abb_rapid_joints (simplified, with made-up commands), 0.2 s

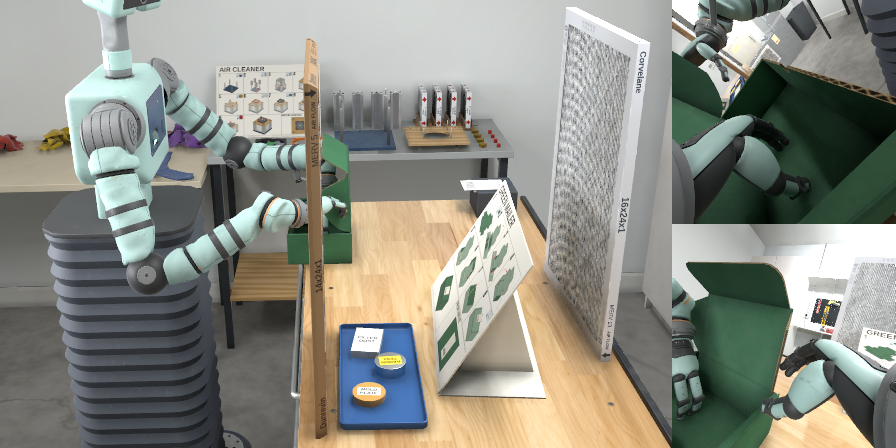R joints 9 21 -8 112 65 -54 25, 476 -129 1078, 28 66 -70, 88 11 46, 44, tips 12 12 104, 16 69 105, 3 68 105. L joints 37 18 -30 80 91 -92 -31, 462 46 965, 7 -1 -100, 3 100 -1, 50, tips 14 -8 104, 18 -69 105, 3 -70 105. Torso joints 402. Base. Camera 481 -1935 1821, 1 92 -39, 100 -1 -2
T_ROB_R: MoveAbsJ [9.2,20.5,-7.6,112.5,64.5,-54.4,25.2], v10, fine, tool0;
T_ROB_R: g_MoveTo 44.3;
T_ROB_R: Set_thumb [12.3,11.5,104.4];
T_ROB_R: Set_index [15.8,69.0,105.0];
T_ROB_R: Set_middle [3.2,67.8,105.2];
T_ROB_L: MoveAbsJ [37.1,18.4,-29.7,79.6,91.2,-92.3,-30.7], v10, fine, tool0;
T_ROB_L: g_MoveTo 49.7;
T_ROB_L: Set_thumb [14.1,-7.6,104.2];
T_ROB_L: Set_index [17.6,-69.5,105.2];
T_ROB_L: Set_middle [3.4,-70.4,105.3];
Set_torso [401.9];
Set_base [0.0,0.0,0.0];

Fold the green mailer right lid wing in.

T_ROB_R: MoveAbsJ [12.3,19.0,-10.0,111.5,63.7,-55.2,21.7], v150, fine, tool0;
T_ROB_R: g_MoveTo 43.6;
T_ROB_R: Set_thumb [12.2,11.5,104.3];
T_ROB_R: Set_index [18.2,67.1,106.0];
T_ROB_R: Set_middle [3.2,67.9,105.6];
T_ROB_L: MoveAbsJ [36.8,18.0,-29.8,78.2,90.0,-91.6,-32.1], v30, fine, tool0;
T_ROB_L: g_MoveTo 52.6;
T_ROB_L: Set_thumb [11.7,-6.8,104.7];
T_ROB_L: Set_index [17.6,-73.0,105.9];
T_ROB_L: Set_middle [3.0,-71.1,105.6];
Set_base [0.1,0.0,0.0];
